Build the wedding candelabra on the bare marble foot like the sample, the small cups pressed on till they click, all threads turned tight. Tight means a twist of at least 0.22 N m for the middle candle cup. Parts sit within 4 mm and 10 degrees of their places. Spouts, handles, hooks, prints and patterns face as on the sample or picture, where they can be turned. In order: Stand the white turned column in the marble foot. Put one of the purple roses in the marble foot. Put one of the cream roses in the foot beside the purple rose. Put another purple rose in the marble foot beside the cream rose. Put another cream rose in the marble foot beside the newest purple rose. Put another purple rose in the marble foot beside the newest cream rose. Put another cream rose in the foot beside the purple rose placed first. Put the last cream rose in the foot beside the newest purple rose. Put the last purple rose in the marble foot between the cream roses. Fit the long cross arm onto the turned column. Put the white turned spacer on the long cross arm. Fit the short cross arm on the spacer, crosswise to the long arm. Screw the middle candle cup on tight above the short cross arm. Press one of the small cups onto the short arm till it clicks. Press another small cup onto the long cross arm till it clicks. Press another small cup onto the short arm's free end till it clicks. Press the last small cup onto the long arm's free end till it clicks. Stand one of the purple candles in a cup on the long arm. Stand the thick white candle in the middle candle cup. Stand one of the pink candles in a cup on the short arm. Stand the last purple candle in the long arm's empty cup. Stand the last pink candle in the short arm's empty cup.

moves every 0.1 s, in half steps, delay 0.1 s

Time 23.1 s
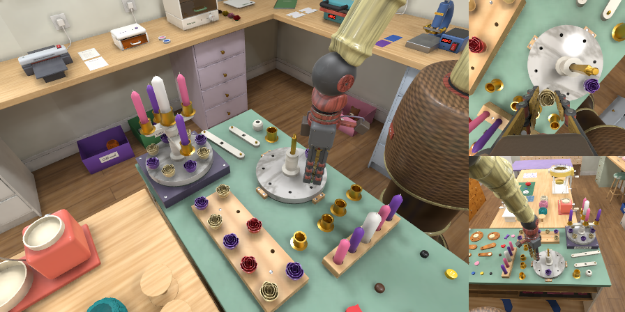C544 R544635379500600499528501596034e596477397

R540512557
R525512536
R512510519
R506506508
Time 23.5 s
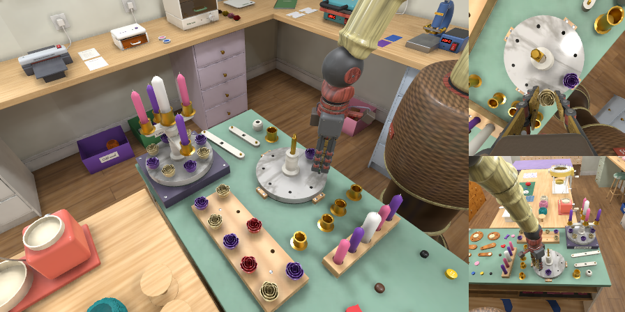C544 R550638389500600499528501596034e598476403

hold
hold
hold
hold
hold
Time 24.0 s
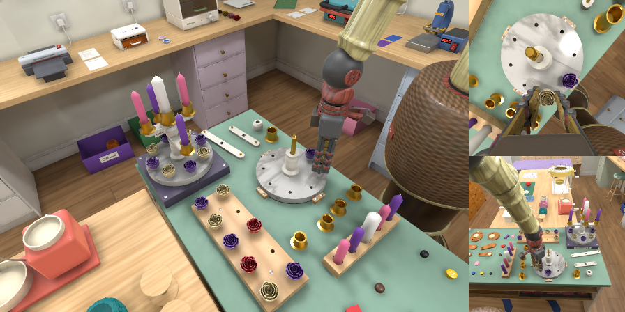C544 R551639390500600500527500596034e597476403

R501500501
R503504503
R503516503
R501524501
